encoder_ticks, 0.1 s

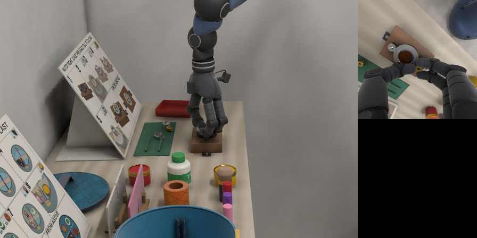R joints 128 41 -132 112 -66 20 24, 720 -290 852, 0 0 -100, -65 76 0, 0, tips 0 -15 157, 15 7 159, -15 9 160. Torso joints 505. Base. Camera 495 1182 1459, 19 -92 -36, -98 -18 -5
3499,2513,547,3319,1297,2272,2322,0,0,-15,157,15,7,159,-15,9,160,505,0,0,2048

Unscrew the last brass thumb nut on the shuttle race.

3515,2501,522,3319,1319,2281,2055,0,0,-5,152,15,0,154,-15,-2,154,504,0,0,2048
